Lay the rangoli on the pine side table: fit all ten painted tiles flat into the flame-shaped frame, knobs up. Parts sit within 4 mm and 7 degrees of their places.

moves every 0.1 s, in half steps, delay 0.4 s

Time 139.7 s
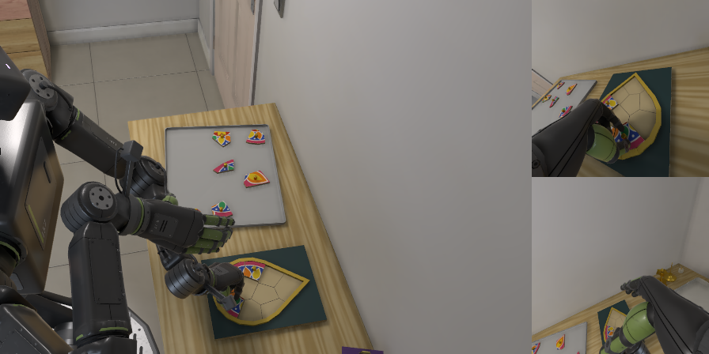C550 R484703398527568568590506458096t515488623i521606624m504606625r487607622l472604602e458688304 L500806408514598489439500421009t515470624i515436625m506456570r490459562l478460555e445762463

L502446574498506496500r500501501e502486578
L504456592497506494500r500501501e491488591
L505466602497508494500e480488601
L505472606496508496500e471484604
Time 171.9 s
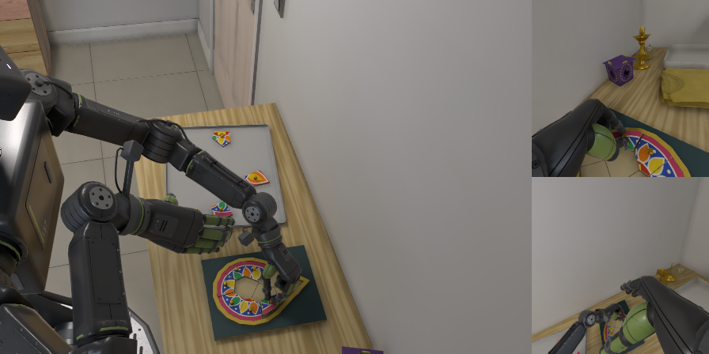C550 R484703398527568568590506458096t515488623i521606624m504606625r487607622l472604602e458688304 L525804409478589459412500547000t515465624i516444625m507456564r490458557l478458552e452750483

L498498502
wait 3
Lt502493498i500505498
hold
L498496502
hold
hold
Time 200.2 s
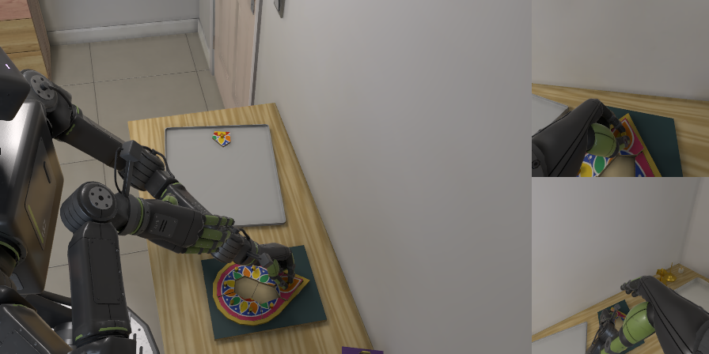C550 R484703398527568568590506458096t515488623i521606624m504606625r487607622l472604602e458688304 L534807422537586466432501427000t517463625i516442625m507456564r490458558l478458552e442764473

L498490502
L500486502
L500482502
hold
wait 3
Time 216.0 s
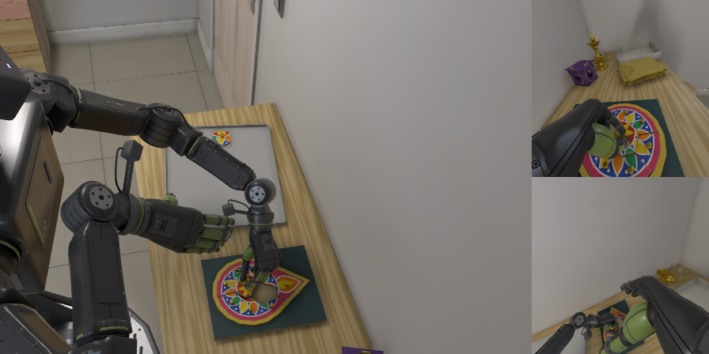C550 R484703398527568568590506458096t515488623i521606624m504606625r487607622l472604602e458688304 L509804420464590473445503583000t516464625i516444626m506455564r490458557l478459552e452746492

L498506500
L498504500
L498504502
L496502502
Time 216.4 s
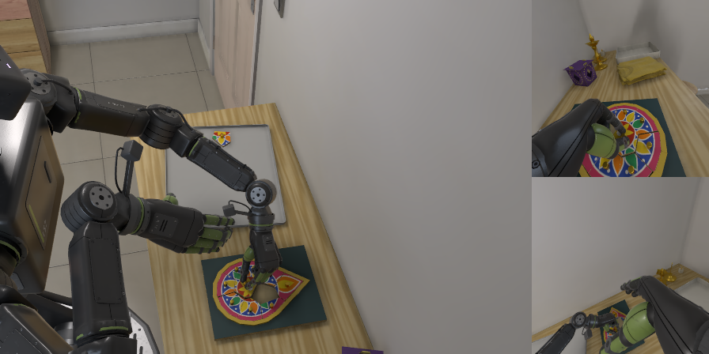C550 R484703398527568568590506458096t515488623i521606624m504606625r487607622l472604602e458688304 L509805420464589474446503584000t516464625i516444626m506455564r490458557l478459552e452746491

L496500500
hold
hold
hold
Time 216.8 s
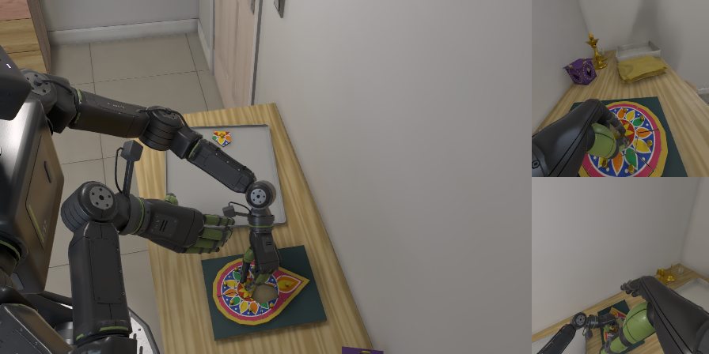C550 R484703398527568568590506458096t515488623i521606624m504606625r487607622l472604602e458688304 L509807420464589473446503584000t516464625i516443626m506455564r490458557l478459552e452747491

Lt500496499i501504499
Lt501500500i500501500
Lt500502500i500498500
Lt500504500i499496500
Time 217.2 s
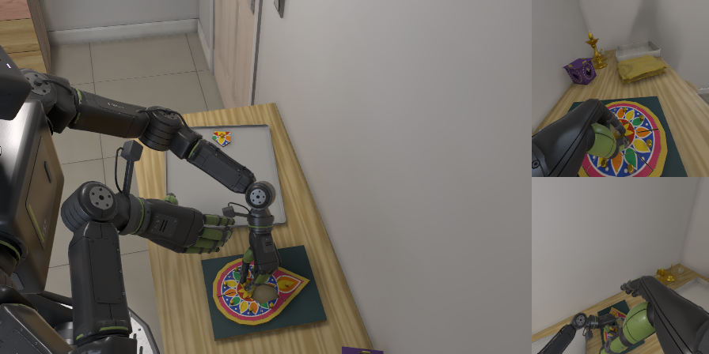C550 R484703398527568568590506458096t515488623i521606624m504606625r487607622l472604602e458688304 L509807420464589473446503584000t516464624i516443626m506455564r490458557l478459552e452747491

Lt500504500
hold
Lt500501500m500500502r500501504l500500502
Lt500499500i500499500m500503505l501502505
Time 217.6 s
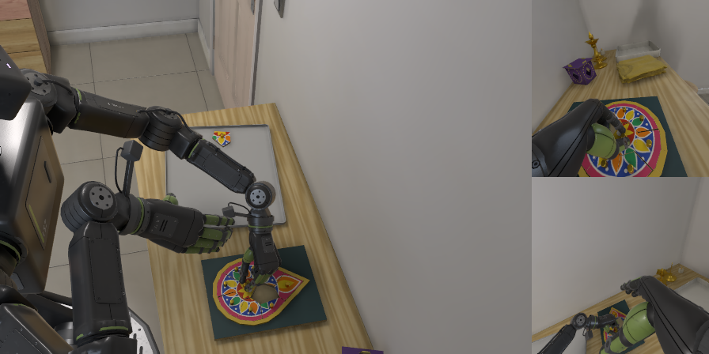C550 R484703398527568568590506458096t515488623i521606624m504606625r487607622l472604602e458688304 L509807420464589473446503584002t516465625i516442626m506455564r490458557l478459552e452747491

Li500500499m500501504
Lr500500502l500501502
L498494502t500506499i500494499m500500502r500500502l500500502
L498486502t500506500m500500502r500500502l500501502
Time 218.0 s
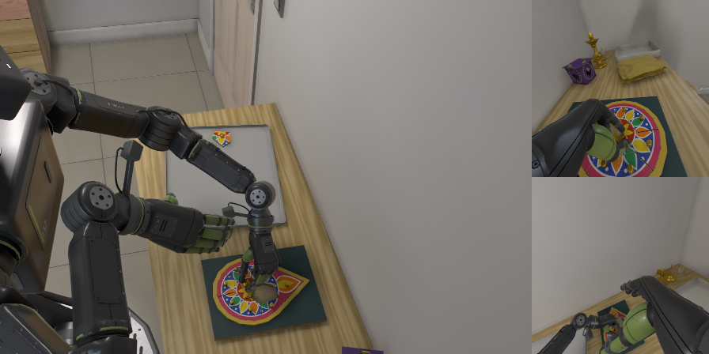C550 R484703398527568568590506458096t515488623i521606624m504606625r487607622l472604602e458688304 L509807420464589474446503584006t515468625i515439626m507455565r490459559l478459553e452747491

L498474504m500500502r500500502l501501503
L497462508500496500500m500500502r500500502l500500502e501482524
L494456521500492500500m500500502r500500502e494478541
L492458541500486500500m500500502l500500501
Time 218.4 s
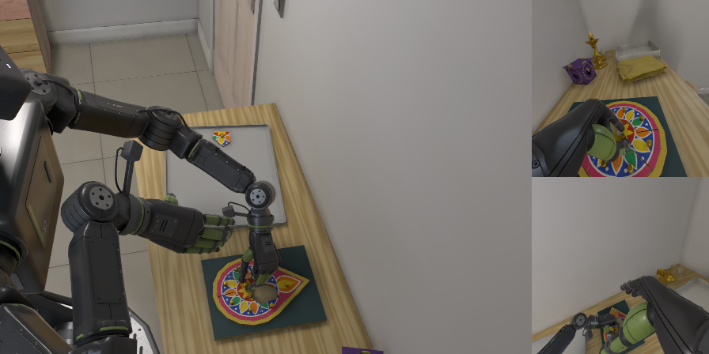C550 R484703398527568568590506458096t515488623i521606624m504606625r487607622l472604602e458688304 L509807421464589474446503584008t515470624i516437625m507457569r490459562l478460557e451747491

L489468564500482500500m500500502r500501501
L485480584500478500500m500500502
L482492596500478500500
L481496605500478500500e443486570
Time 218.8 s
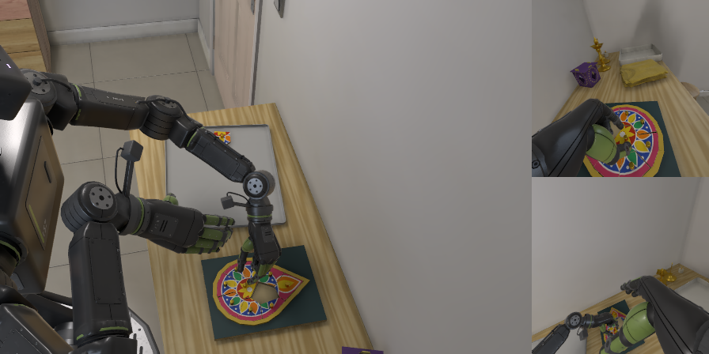C550 R484703398527568568590506458096t515488623i521606624m504606625r487607622l472604602e458688304 L508799424465590472442503582014t515473625i515433625m507457572r490459565l478461559e451744497

L481498605498478502500e442482564
L481498607500478502500
L481498605500478500500
L481498605500478500500
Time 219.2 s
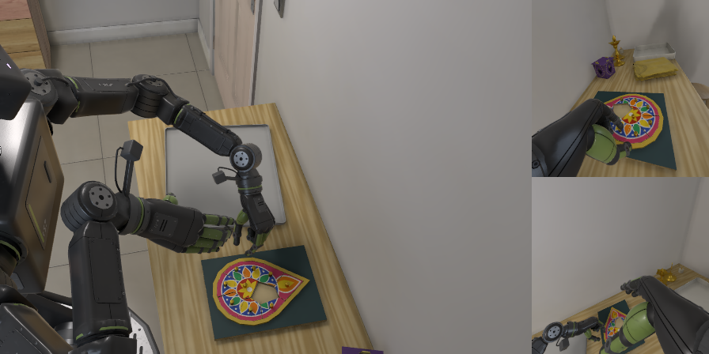C550 R484703399527568568590506458096t515488623i521606624m504606625r487607622l472604602e458688304 L505796442470590467430503571014t515473625i515433625m507457574r490460566l478461560e442741512

L479498607500476502500
L481498605500476502500
L481498605500478500500e453474531
L481498605502478500500
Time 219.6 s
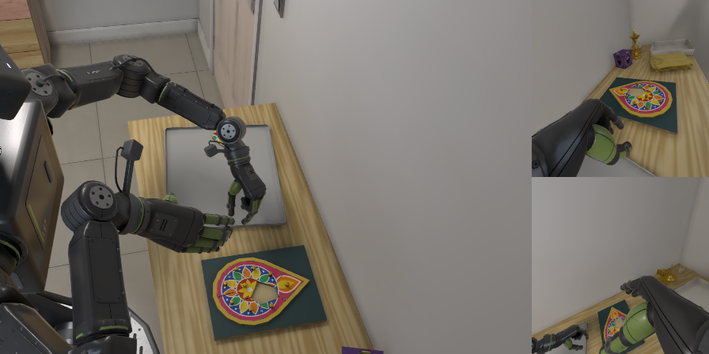C550 R484703399527568568590506458096t515488623i521606624m504606625r487607622l472604602e458688304 L502796463475589463420503560014t515473625i515433625m507457574r490460566l478461560e429737525

L481498605502478502500
L481498603500478502500
L481498605500478500500
L479498605500478500500
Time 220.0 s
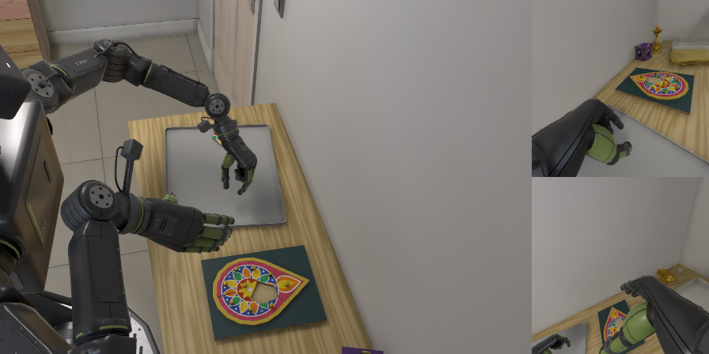C550 R484703399527568568590506458096t515488623i521606624m504606625r487607622l472604602e458688304 L498796489482589459410502543014t515473625i515433625m507457574r490460566l478461560e416733534

L479498603500478500500
L481500603500476502500
L481504603502478502500
L481510603502478500500e500498502
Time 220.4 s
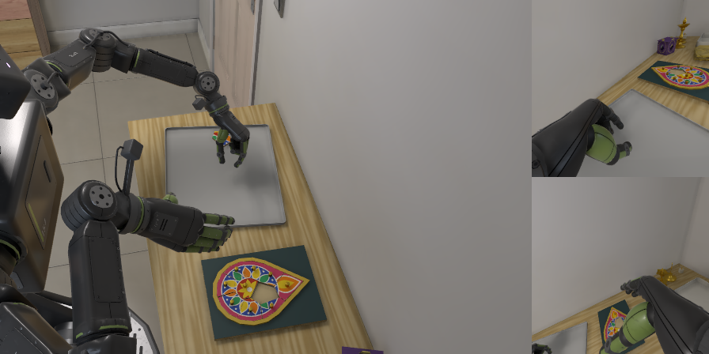C550 R484703399527568568590506458096t515488623i521606624m504606625r487607622l472604602e458688304 L495796512489589456404501527014t515473625i515433625m507457574r490460566l478461560e408729538

L482512594500478500500
L483512584500478500500
L485516570500482502500
L489514551500486502500
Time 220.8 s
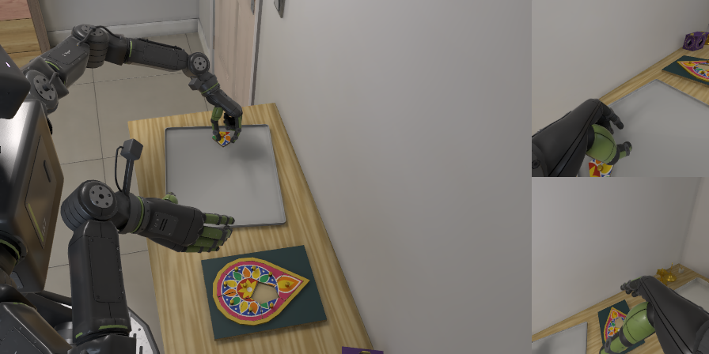C550 R484703399527568568590506458096t515488623i521606624m504606625r487607622l472604602e458688304 L491797535496589455400501510014t515473625i515433625m507457574r490460566l478461560e403727539

L492510535502490500500
L494506521502494500500
L497502508
hold
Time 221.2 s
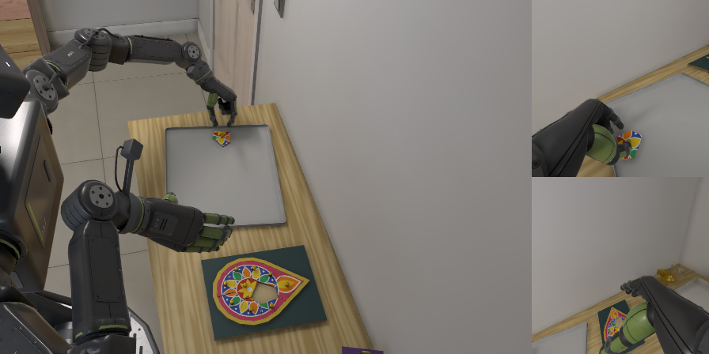C550 R484703399527568568590506458096t515488623i521606624m504606625r487607622l472604602e458688304 L488801553502589455400500495014t515473625i515433625m507457574r490460566l478461560e405729538

hold
hold
hold
hold
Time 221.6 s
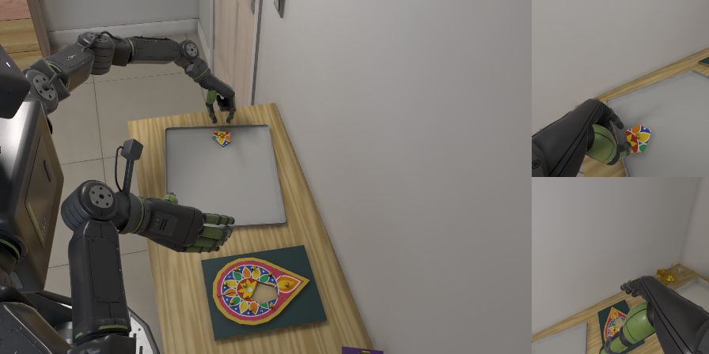C550 R484703399527568568590506458096t515488623i521606624m504606625r487607622l472604602e458688304 L488802557504589455400500491014t515473625i515433625m507457574r490460566l478461560e407731537

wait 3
L500496496
hold
L498496498
hold
L498498496t500496499i500504500
L501506486
L501514476t500498500i500499500
L503522470t500495499i500503499m500500499r500500499l501500499
L501526470t500497500i500504500m499500500r500500501l501500500
